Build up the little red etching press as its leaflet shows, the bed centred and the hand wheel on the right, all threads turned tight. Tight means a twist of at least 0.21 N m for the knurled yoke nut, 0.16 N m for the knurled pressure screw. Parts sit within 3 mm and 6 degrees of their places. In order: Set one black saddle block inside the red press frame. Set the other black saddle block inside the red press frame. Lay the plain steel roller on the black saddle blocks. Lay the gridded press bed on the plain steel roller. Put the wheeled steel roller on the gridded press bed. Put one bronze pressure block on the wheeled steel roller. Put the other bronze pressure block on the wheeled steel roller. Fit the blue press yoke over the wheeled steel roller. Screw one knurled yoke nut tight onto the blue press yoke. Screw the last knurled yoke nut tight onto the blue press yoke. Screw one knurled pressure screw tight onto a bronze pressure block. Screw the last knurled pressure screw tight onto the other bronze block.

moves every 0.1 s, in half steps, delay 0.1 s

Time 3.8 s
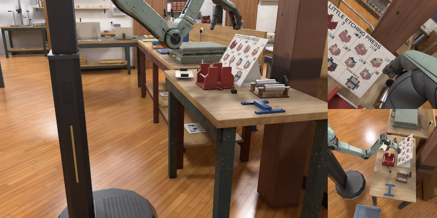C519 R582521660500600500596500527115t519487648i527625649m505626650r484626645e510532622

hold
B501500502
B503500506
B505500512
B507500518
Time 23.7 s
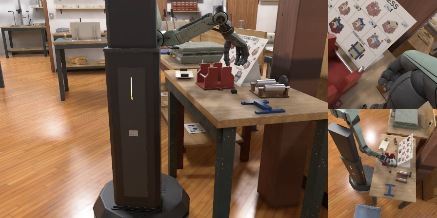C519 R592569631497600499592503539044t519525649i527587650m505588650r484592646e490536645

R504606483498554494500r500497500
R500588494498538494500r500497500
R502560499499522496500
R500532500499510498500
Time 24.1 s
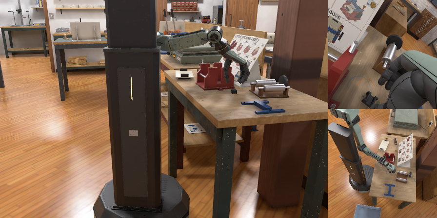C519 R593589627499600501600501505044t519525649i527587650m505588650r484589646e483537648

R499512498499504498500
hold
R498500501
R500502503
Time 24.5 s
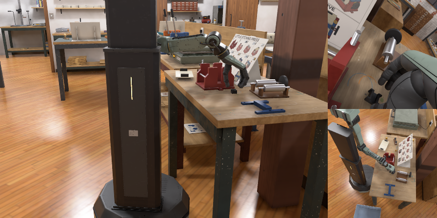C519 R593592627499600500600501502044t519525649i527587650m505588650r484588646e482537648

R503514503
R505528503499498498500
R504532502
R500530500
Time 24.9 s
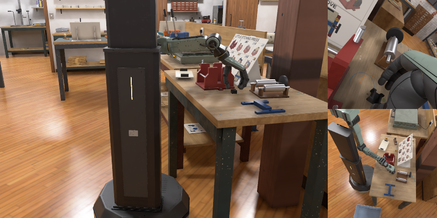C519 R594596628500600500600500503044t519525649i527587650m505588650r484588646e482537648

R498520501
R500506500
hold
hold
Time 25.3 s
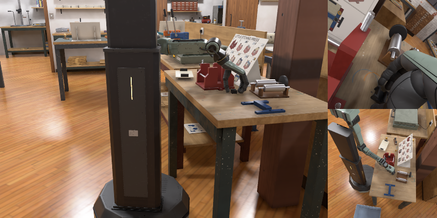C519 R594599628500600500600500503044t519525649i527587650m505588650r484588646e482537648

Rt501508500i500492500m500492500
Rt502516500i501494501m500493502
Ri501493501m500493501
Ri500492500m500491500
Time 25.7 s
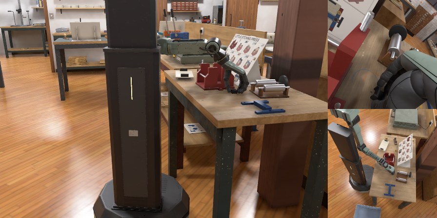C519 R594599628500600500600500503024t521537649i528581651m505580651r484588646e482537649

Rt500504500i500491499m500491499
Rt500505499i499489498m501490498
Rt500509498i499488497m501489496
Rt499512497i499488497m501488495
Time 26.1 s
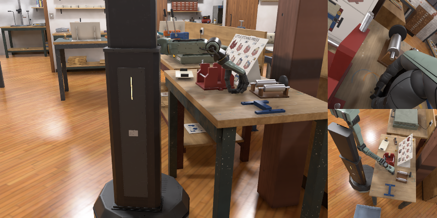C519 R594599628500600500600500503019t521536650i527575651m505573651r484588646e482537648

Rt499514496m501488494
Rt498516496
Rt498519495i500491497m500491495
hold
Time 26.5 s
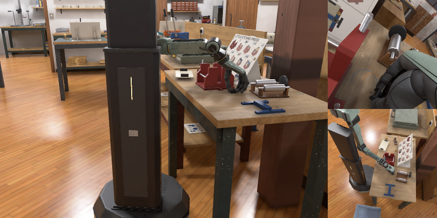C519 R594599628500600500600500503018t520535650i527573651m506570649r484588646e482537648

R498500501500502500500
R498484501500506500500
R498464501500512500500
R498438504499528498500t498508498m500503502
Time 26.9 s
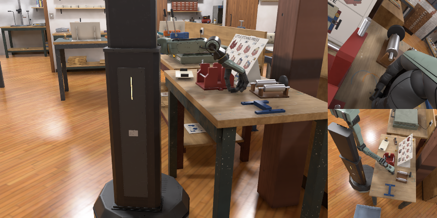C519 R594595628500600500600500498017t519535650i527572650m505570649r484588646e481537649

R495424507500542500500t498513496m500505502
R492422512500550500500t499518494m501506503
R490428516500552500500t502522493
R486434520500554500500t505524492m500498500
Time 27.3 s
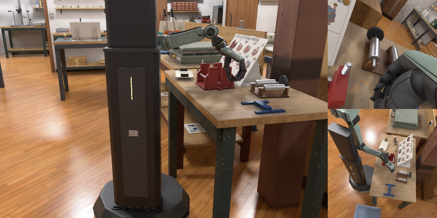C519 R592579630501600500593499463018t515539648i527574651m506577652r484588646e478538651

R484436524500558503500t507525492m500492497
R479438531500560503500
R476442537501560502500
R471448543501558502500t501498501
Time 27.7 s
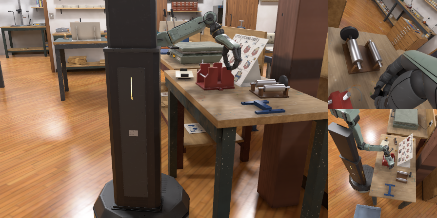C519 R587566636501600500568500426016t517542648i527577651m506578652r484588646e482537653

R467452550500558503500t501497502
R465476551500556503500t501498501
R465508551500552503500t503506500m500497499
R475530538500540503500t504515497m500498499
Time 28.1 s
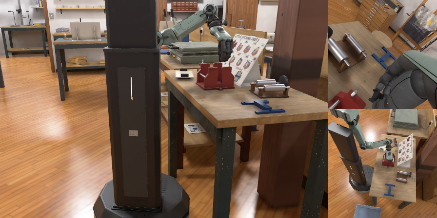C519 R580561647501600499531499405019t518533651i527570650m506571650r484588646e488536657

R489540518501524502500t504518496
R498530504501512502500
R500512500t501507498
Rt502511496
